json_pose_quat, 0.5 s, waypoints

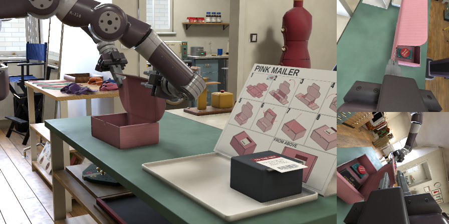R 556 -132 217, 0 100 0, 27 0 96, 25. L 600 133 176, 3 -64 -77, -100 0 -3, 2. Base. Camera -125 -1273 357, 54 82 -18, 83 -55 0
{"right": {"position": [0.556, -0.132, 0.217], "rotation": [0.094, -0.096, -0.702, -0.699], "gripper": 0.025}, "left": {"position": [0.600, 0.133, 0.176], "rotation": [0.230, 0.662, -0.667, 0.251], "gripper": 0.002}, "base": [0.000, 0.000, 0.000]}

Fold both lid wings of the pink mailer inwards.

{"right": {"position": [0.569, -0.155, 0.221], "rotation": [0.158, -0.345, -0.738, -0.558], "gripper": 0.035}, "left": {"position": [0.599, 0.134, 0.174], "rotation": [0.229, 0.663, -0.667, 0.252], "gripper": 0.000}, "base": [-0.001, -0.001, 0.001]}
